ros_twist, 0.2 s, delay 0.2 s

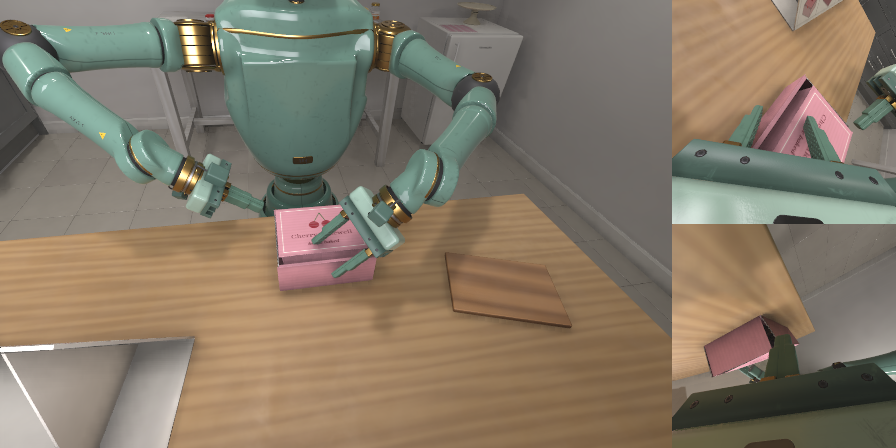R 463 -130 68, 5 83 -56, -96 19 20, 0. L 621 -8 71, 2 -73 -69, -85 -38 38, 58. Base. Camera 996 -90 491, -72 17 -67, 19 98 5

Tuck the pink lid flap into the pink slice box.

right_twist: {linear: {x: -0.008, y: 0.209, z: -0.038}, angular: {x: -0.08, y: -0.06, z: -0.19}}
right_gripper: {position: 0.000}
left_twist: {linear: {x: 0.000, y: 0.000, z: 0.000}, angular: {x: 0.00, y: 0.00, z: 0.00}}
left_gripper: {position: 0.058}
cmd_vel: {linear: {x: 0.000, y: 0.000}, angular: {z: 0.00}}
